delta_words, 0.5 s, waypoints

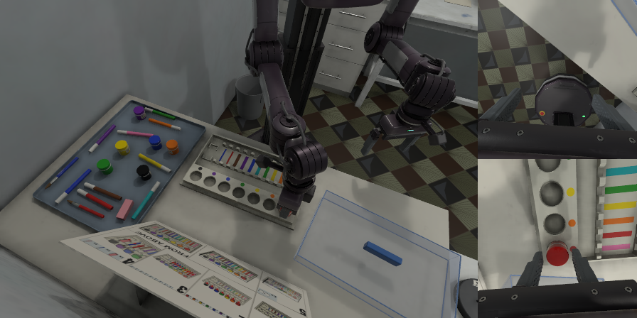R 141 616 287, 0 100 0, 39 0 92, 45. L 432 572 447, 0 100 0, -99 0 -14, 110. Base. Camera 670, 2 82 58, 100 -2 0

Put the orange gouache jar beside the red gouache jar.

R left 63 up 24 away 39 cw 6 open 4 L right 0 B500500500
